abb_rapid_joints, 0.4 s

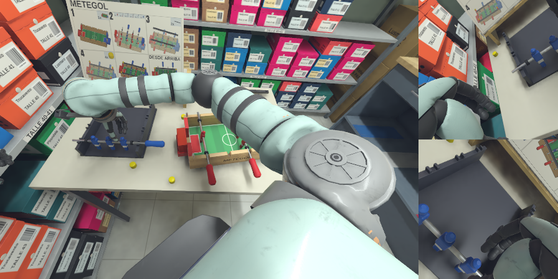R joints 81 29 -68 79 98 -116 142, 548 -49 97, -23 19 -95, 74 -61 -30, 32, tips 12 17 104, 18 62 105, 3 62 105. L joints 52 57 -32 112 84 -94 60, 528 203 172, 0 0 -100, -94 35 0, 36, tips 13 -15 104, 18 -64 106, 3 -64 106. Torso joints 254. Base. Head -40 49. Camera 112 -49 551, 42 -42 -80, -64 -77 8
T_ROB_R: MoveAbsJ [80.7,29.0,-67.7,79.5,97.7,-115.9,142.3], vmax, fine, tool0;
T_ROB_R: g_MoveTo 32.4;
T_ROB_R: Set_thumb [12.5,17.0,104.1];
T_ROB_R: Set_index [17.7,61.9,105.0];
T_ROB_R: Set_middle [3.3,62.1,105.0];
T_ROB_L: MoveAbsJ [51.8,57.1,-31.7,111.5,84.3,-93.5,60.1], vmax, fine, tool0;
T_ROB_L: g_MoveTo 36.1;
T_ROB_L: Set_thumb [12.5,-15.1,104.2];
T_ROB_L: Set_index [17.9,-63.8,105.5];
T_ROB_L: Set_middle [3.0,-63.7,105.6];
Set_torso [253.8];
Set_base [0.0,0.0,0.0];
Set_head [-39.8,48.7];

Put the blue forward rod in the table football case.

T_ROB_R: MoveAbsJ [77.8,27.4,-68.8,77.7,92.9,-112.7,141.0], vmax, fine, tool0;
T_ROB_R: g_MoveTo 22.3;
T_ROB_R: Set_thumb [12.5,22.0,104.1];
T_ROB_R: Set_index [17.7,58.0,105.0];
T_ROB_R: Set_middle [3.3,56.1,105.0];
T_ROB_L: g_MoveTo 36.3;
T_ROB_L: Set_thumb [12.7,-14.8,104.2];
T_ROB_L: Set_index [17.9,-63.9,105.5];
T_ROB_L: Set_middle [3.1,-63.8,105.5];
Set_base [0.0,0.1,0.0];
